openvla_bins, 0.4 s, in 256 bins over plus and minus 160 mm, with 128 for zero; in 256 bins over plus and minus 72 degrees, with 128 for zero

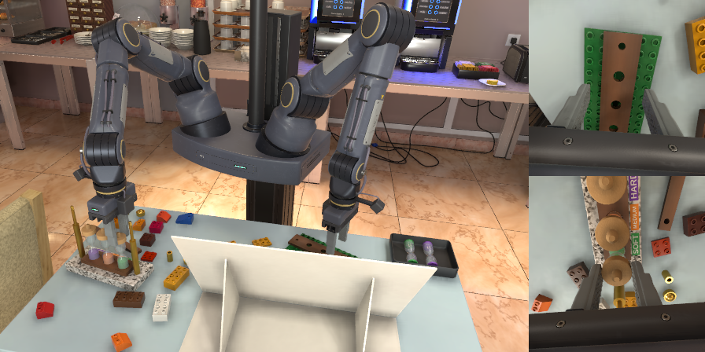R -343 141 1015, -3 88 48, 36 -44 83, 32. L 187 173 1114, -3 87 48, -57 38 -72, 59. Base. Camera 742, 3 -88 -48

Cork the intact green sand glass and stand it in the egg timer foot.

128 129 128 128 128 128 112 126 147 138 128 128 128 138 128 128 128
